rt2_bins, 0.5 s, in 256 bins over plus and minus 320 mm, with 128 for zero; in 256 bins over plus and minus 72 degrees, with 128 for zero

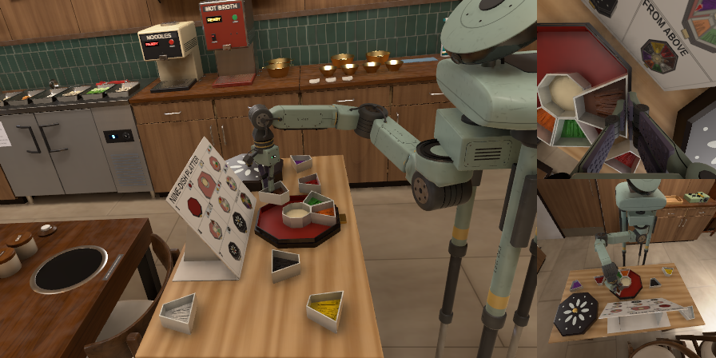R 702 -249 93, -2 1 -100, 72 -70 -2, 3. Base. Camera 528 910 731, 13 -88 -46, -99 -10 -10

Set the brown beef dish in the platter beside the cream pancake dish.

0 127 129 119 128 128 128 255 128 128 128
